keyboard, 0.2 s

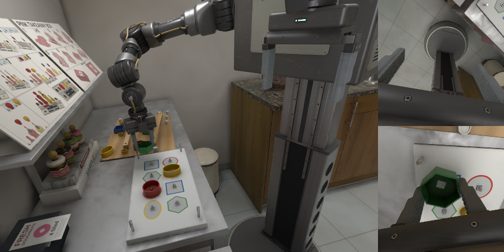R -211 405 693, 0 100 0, 89 0 45, 54. L 184 111 350, 0 100 0, -61 0 79, 110. Base. Camera 506, -4 44 90, 100 8 0

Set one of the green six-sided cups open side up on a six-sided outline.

R> d14 f1 s44 q6 x4
